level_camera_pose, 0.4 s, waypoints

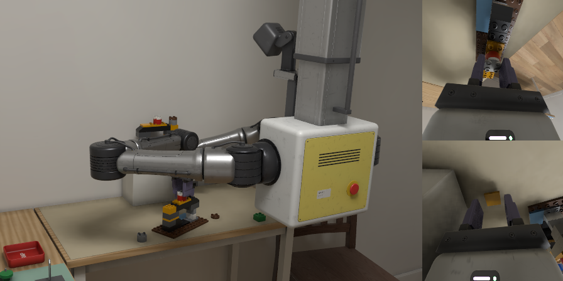R -67 695 1896, 0 100 -1, 65 0 -76, 44. L -67 605 1702, 0 100 0, 82 0 -58, 30. Base. Camera 734, 1 24 97, 100 -5 0
R483674724500600499565500424044 L483651676500600500582500442030 B500500500

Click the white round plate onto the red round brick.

R483680724500600500566500425044 L483652676500600500582500442000
